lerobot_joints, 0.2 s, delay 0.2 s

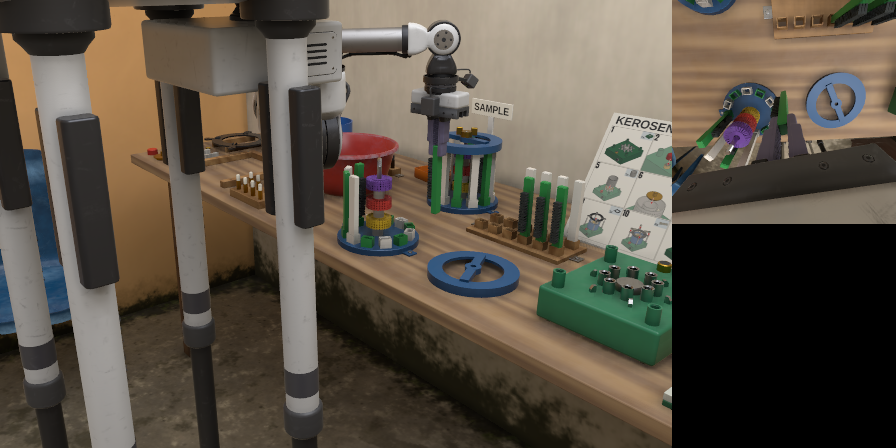R joints -73 104 81 116 73 91 -54, 656 95 219, 1 -1 -100, 16 -99 1, 11. Torso joints 646. Base. Camera -345 -803 558, 59 73 -35, 78 -63 0
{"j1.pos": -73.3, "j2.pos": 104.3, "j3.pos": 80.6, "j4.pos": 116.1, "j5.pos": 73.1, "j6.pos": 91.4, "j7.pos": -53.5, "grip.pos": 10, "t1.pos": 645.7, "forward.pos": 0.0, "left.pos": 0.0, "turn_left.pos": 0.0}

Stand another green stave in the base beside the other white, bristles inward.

{"j1.pos": -89.5, "j2.pos": 97.9, "j3.pos": 74.3, "j4.pos": 128.6, "j5.pos": 73.9, "j6.pos": 96.9, "j7.pos": -10.7, "grip.pos": 0, "t1.pos": 645.7, "forward.pos": 0.0, "left.pos": 0.0, "turn_left.pos": 0.0}
